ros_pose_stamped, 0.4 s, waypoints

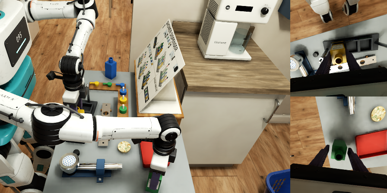R 627 -348 898, -1 0 -100, 30 96 0, 69. L 328 -75 908, 1 0 -100, 14 99 0, 45. Base. Camera 481 -770 1638, 13 75 -65, 99 -8 10
right_pose: {position: {x: 0.6265, y: -0.3477, z: 0.8981}, orientation: {x: -0.150, y: -0.989, z: 0.000, w: 0.003}}
right_gripper: {position: 0.0686}
left_pose: {position: {x: 0.3281, y: -0.0752, z: 0.9082}, orientation: {x: 0.069, y: 0.998, z: 0.000, w: 0.004}}
left_gripper: {position: 0.0453}
base: {forward: 0.0000, left: 0.0000, turn_left: 0.000}

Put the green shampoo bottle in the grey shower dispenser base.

right_pose: {position: {x: 0.6264, y: -0.3478, z: 0.8979}, orientation: {x: -0.150, y: -0.989, z: 0.001, w: 0.002}}
right_gripper: {position: 0.0361}
left_pose: {position: {x: 0.3291, y: -0.0749, z: 0.9082}, orientation: {x: 0.069, y: 0.998, z: -0.001, w: 0.003}}
left_gripper: {position: 0.0563}
